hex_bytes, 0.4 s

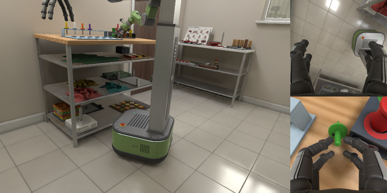R -264 73 1912, -65 73 21, 31 0 95, 20, tips 19 -18 147, 18 18 147, -18 18 147, -18 -18 147. L -416 -24 956, 0 100 0, 29 0 96, 126, tips 18 74 147, 18 -74 147, -18 -74 147, -18 74 147. Base. Camera 962, 2 34 94, 100 -7 0

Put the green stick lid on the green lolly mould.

7E280381A7EA7D5801D58800800800800800800800800800800800800800800800800800800000800800800800800800800800800800800800800800800
